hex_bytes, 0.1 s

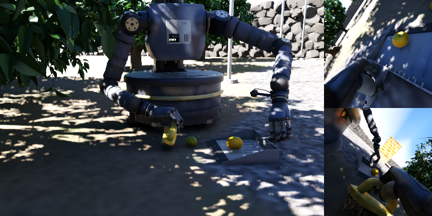R 64 343 1139, 53 83 -19, 81 -56 -18, 0, tips 14 40 124, 21 48 125, 4 48 123, -12 47 121, -28 62 109. L 441 359 1070, 12 99 -7, 46 0 89, 19, tips 18 -30 124, 20 -67 126, 4 -61 125, -12 -59 121, -27 -59 109. Camera 409, 0 21 98, 100 1 0

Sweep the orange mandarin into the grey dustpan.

8037F9801800800800FFF7FD7D680880081D80680080080080080080080080080080080080080A7FC80BF6F7F47DA7E98018277F28008008008008177F9800800800
